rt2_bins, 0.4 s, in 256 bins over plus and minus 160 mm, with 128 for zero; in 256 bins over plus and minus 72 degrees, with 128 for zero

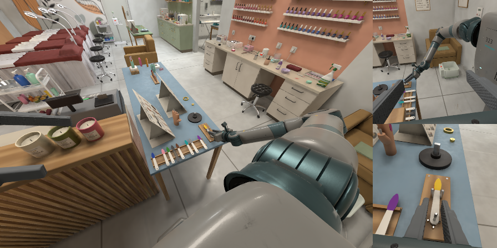R 487 -571 61, 77 -16 -62, -21 -98 0, 25. L 399 75 576, -31 -88 -35, -95 29 10, 128. Base. Camera 118 -51 781, 55 -42 -72, -60 -80 0

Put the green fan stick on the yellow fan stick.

0 128 195 134 128 128 128 205 128 128 128 128 128 128 0 128 128 128
